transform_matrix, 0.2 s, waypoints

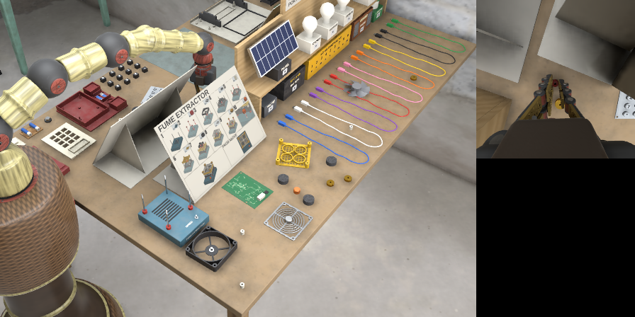R 822 143 828, -8 -7 -99, -66 75 0, 12. Base. Camera -102 -1406 2323, 41 58 -70, 82 -58 0
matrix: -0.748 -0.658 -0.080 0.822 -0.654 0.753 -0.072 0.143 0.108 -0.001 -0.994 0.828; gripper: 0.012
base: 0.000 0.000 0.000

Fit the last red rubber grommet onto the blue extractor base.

matrix: -0.749 -0.658 -0.079 0.824 -0.655 0.753 -0.071 0.146 0.106 -0.001 -0.994 0.856; gripper: 0.000
